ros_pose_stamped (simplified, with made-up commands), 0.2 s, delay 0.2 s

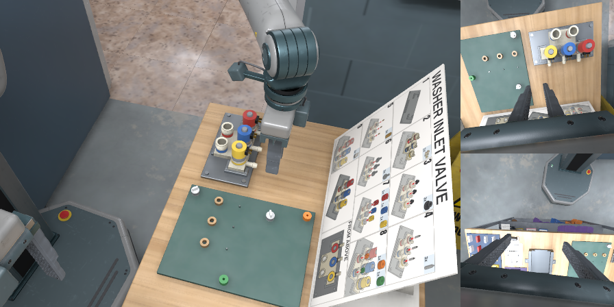R 476 -278 238, 0 0 -100, 0 100 0, 128. L 670 173 112, -1 0 -100, -10 100 0, 30. Camera 777 -346 776, -23 59 -78, 93 36 0
right_pose: {position: {x: 0.4758, y: -0.2778, z: 0.2379}, orientation: {x: 0.000, y: -1.000, z: 0.000, w: 0.001}}
right_gripper: {position: 0.1280}
left_pose: {position: {x: 0.6705, y: 0.1734, z: 0.1124}, orientation: {x: 0.048, y: -0.999, z: 0.000, w: 0.004}}
left_gripper: {position: 0.0299}

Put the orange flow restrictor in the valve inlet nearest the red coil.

right_pose: {position: {x: 0.4755, y: -0.2780, z: 0.2380}, orientation: {x: 0.000, y: -1.000, z: -0.001, w: 0.001}}
left_pose: {position: {x: 0.7562, y: 0.1349, z: 0.0691}, orientation: {x: 0.052, y: -0.999, z: 0.001, w: -0.003}}
